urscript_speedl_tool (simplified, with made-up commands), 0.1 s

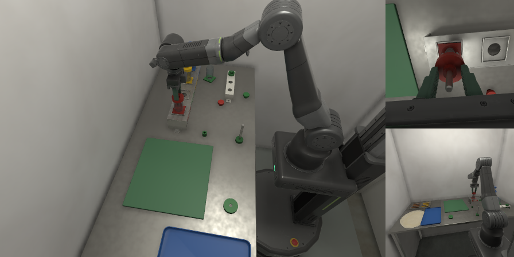R -79 649 706, 1 100 0, 17 0 99, 37. Base. Camera 824, -2 78 62, 100 2 0

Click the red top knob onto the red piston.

speedl(in_tool([-0.002, -0.003, -0.041, 0.00, 0.00, 0.00]), a=5)
rq_move(168)
set_base([0.000, 0.000, 0.00])
